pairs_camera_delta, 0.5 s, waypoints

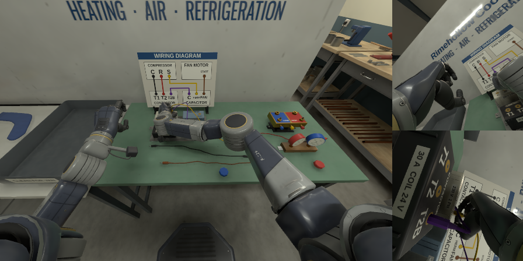R -130 -111 761, 50 -24 83, -82 -45 36, 0, tips 17 38 104, 18 58 107, 6 45 63, -10 41 57, -22 41 52. L -270 -59 504, -4 -21 98, 2 98 21, 16, tips 17 -25 106, 17 -68 108, 6 -44 74, -10 -40 66, -21 -39 60. Base. Camera 569, 0 -67 -74

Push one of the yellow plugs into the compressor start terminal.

R: position x=+1 y=+16 z=+13 rotation rx=+0.7 ry=-0.8 rz=+0.8 thumb thumb_x=+4 thumb_y=+25 thumb_z=-18 index index_x=+6 index_y=-26 index_z=-20 middle middle_x=+0 middle_y=+0 middle_z=+0 ring ring_x=-1 ring_y=+0 ring_z=+0 little little_x=+0 little_y=+0 little_z=+0 | L: position x=+0 y=+0 z=+1 rotation rx=+0.0 ry=-0.1 rz=+0.0 grip=+1 thumb thumb_x=+0 thumb_y=+0 thumb_z=+0 index index_x=+0 index_y=+0 index_z=+0 middle middle_x=+0 middle_y=+0 middle_z=+0 ring ring_x=+0 ring_y=+0 ring_z=+0 little little_x=+0 little_y=+0 little_z=+0
